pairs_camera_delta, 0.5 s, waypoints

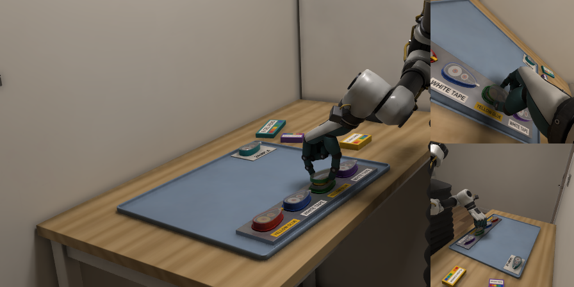R 241 65 1323, 8 95 31, -77 -14 63, 22, tips 15 21 124, 15 71 126, 7 45 64, -10 42 58, -22 41 52. Base. Camera 546, -8 -95 -31

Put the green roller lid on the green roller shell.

position x=+0 y=+4 z=-2 grip=-15 thumb thumb_x=+1 thumb_y=+9 thumb_z=-2 index index_x=+1 index_y=-9 index_z=-2 middle middle_x=+0 middle_y=+0 middle_z=+0 ring ring_x=+0 ring_y=+0 ring_z=+0 little little_x=+1 little_y=-1 little_z=+1 | base forward=+0 left=+0 turn_left=+0.0
